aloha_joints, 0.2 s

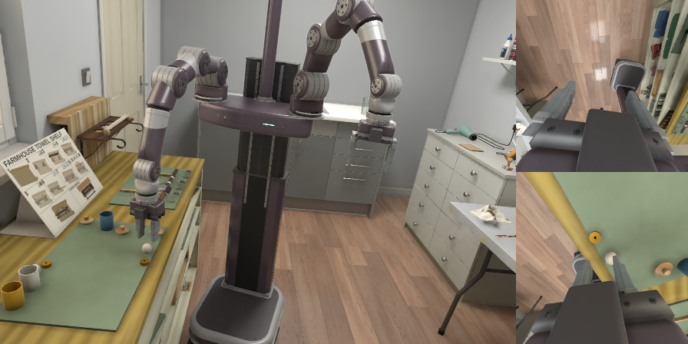R joints 3 75 20 65 0 20 -1, 497 -207 91, 0 0 -100, -4 -100 0, 40. L joints 39 12 29 101 0 38 -39, 343 417 402, 0 0 -100, 0 -100 0, 94. Torso joints 924. Base. Camera 1405 323 739, -91 -20 -37, -25 96 10
[0.684, 0.211, 0.504, 1.763, -0.001, 0.663, -0.684, 1.00, 0.046, 1.309, 0.353, 1.132, 0.005, 0.348, -0.009, 0.42, 0.924, 0.000, 0.000, 0.000]

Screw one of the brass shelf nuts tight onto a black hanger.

[0.693, 0.195, 0.507, 1.780, 0.003, 0.656, -0.695, 1.00, 0.047, 1.291, 0.364, 1.152, 0.007, 0.330, -0.012, 0.42, 0.924, 0.032, 0.008, 0.000]
